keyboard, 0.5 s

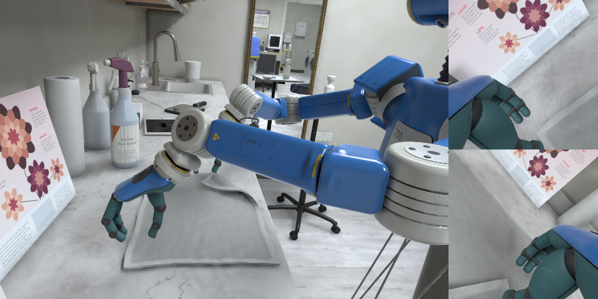R -26 377 872, -1 100 0, -97 -1 -24, 38, tips 15 21 124, 21 73 125, 4 74 125. L -133 360 524, 0 100 0, 99 0 11, 38, tips 15 -20 124, 21 -73 125, 4 -73 125. Base. Camera 1349, 3 34 94, 100 -8 0

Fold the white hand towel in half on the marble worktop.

R> a2 f33 w2 e3 j1
